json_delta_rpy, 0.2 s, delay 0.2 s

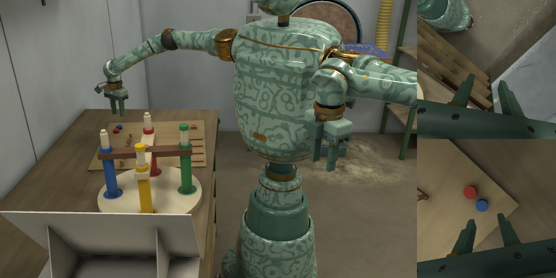R 292 -719 85, 1 0 -100, 19 -98 1, 40. L 379 373 294, -1 1 -100, 31 95 1, 44. Base. Camera 1144 764 769, -62 -64 -45, -71 70 -2

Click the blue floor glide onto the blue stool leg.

{"left": {"grip": 0.41}, "base": {"forward": 0.6, "left": 1.2, "turn_left": 0.0}}
